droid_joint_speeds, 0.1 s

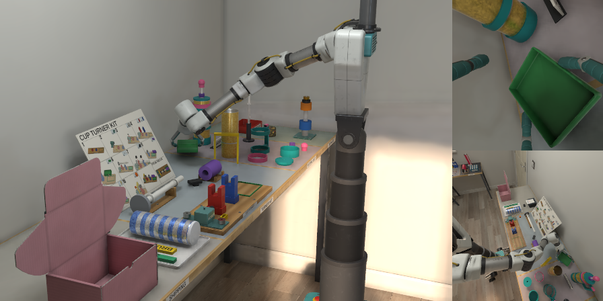R joints 67 18 -113 44 41 -74 -56, 763 -415 68, 28 -74 -62, -22 57 -79, 106, tips 0 -67 199, 49 26 200, -49 27 200. Torso joints 481. Base. Camera -274 2149 869, 30 -91 -30, -95 -32 0

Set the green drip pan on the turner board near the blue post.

[-0.03, -0.09, -0.01, -0.20, 0.04, 0.08, -0.06, 0.48, 0.000, 0.000, 0.000, 0.000, 0.000, 0.000, 0.000, 0.000, 0.000, 0.000, 0.000, 0.000, 0.00]
